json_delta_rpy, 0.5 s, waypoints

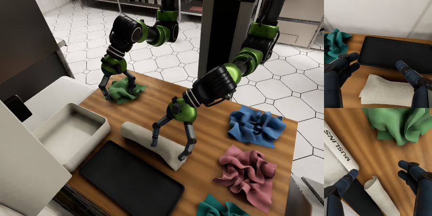R 571 -206 113, 11 0 -99, -90 41 -10, 82, tips 0 -50 146, 12 49 146, -12 49 147. L 708 87 115, 79 0 -61, -1 -100 -1, 75, tips 0 46 146, 12 -46 147, -12 -45 146. Base. Camera 960 251 600, -57 -39 -72, -50 87 -7

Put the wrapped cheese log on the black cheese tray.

{"right": {"position": {"x": 35.6, "y": 71.5, "z": 5.5}, "rotation": {"roll": -1.6, "pitch": -4.0, "yaw": 9.3}, "grip": 0.70, "thumb": {"thumb_x": 0.0, "thumb_y": -2.4, "thumb_z": 0.0}, "index": {"index_x": 0.0, "index_y": 2.4, "index_z": 0.0}, "middle": {"middle_x": 0.0, "middle_y": 3.5, "middle_z": 0.0}}, "left": {"position": {"x": -66.0, "y": 74.1, "z": 22.7}, "rotation": {"roll": -4.7, "pitch": 17.1, "yaw": 5.2}, "grip": 0.56, "thumb": {"thumb_x": 0.0, "thumb_y": -1.7, "thumb_z": 0.0}, "index": {"index_x": 0.0, "index_y": 2.9, "index_z": 0.0}, "middle": {"middle_x": 0.0, "middle_y": 2.3, "middle_z": 0.0}}, "base": {"forward": 0.1, "left": -0.1, "turn_left": 0.0}}
